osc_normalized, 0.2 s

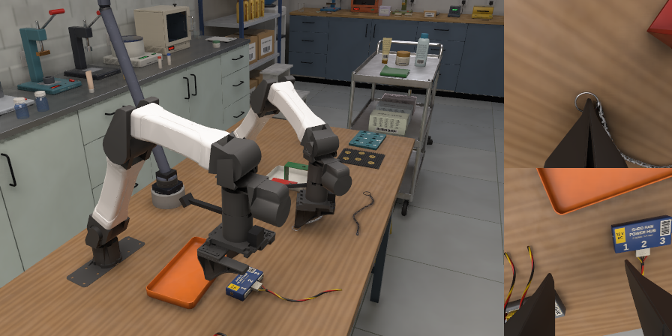R 397 -297 118, -3 1 -100, -2 100 1, 75. L 401 62 12, -4 -1 -100, -41 91 0, 0. Camera 826 -875 677, -47 77 -43, 86 51 -1

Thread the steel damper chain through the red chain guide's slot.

[0.000, 0.000, 0.000, 0.000, 0.000, 0.000, -1.00, 0.002, -0.009, 0.001, 0.025, 0.014, 0.067, 1.00]
